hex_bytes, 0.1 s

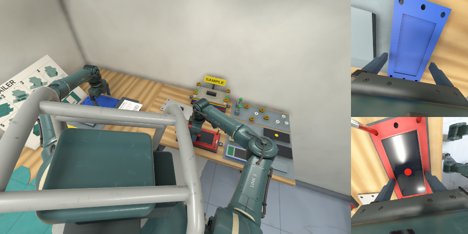R 126 766 517, 0 100 0, -32 0 -95, 80. L -419 758 742, 0 100 0, 31 0 95, 110. Base. Camera 1654, 2 77 63, 100 -2 0

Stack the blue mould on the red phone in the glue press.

8008008008008008004517FA7FE81A800800800000800800800
